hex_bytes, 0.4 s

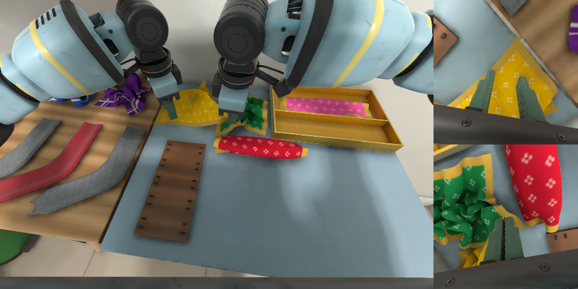R 39 316 307, 1 99 13, -21 13 -97, 2. L -124 338 356, 1 100 4, -45 -3 89, 31. Base. Head 0 54. Camera 372, 0 81 58, 100 0 0

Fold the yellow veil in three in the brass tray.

800800800800800800FEC8BA83181D82F80BAABB6B800800800800800
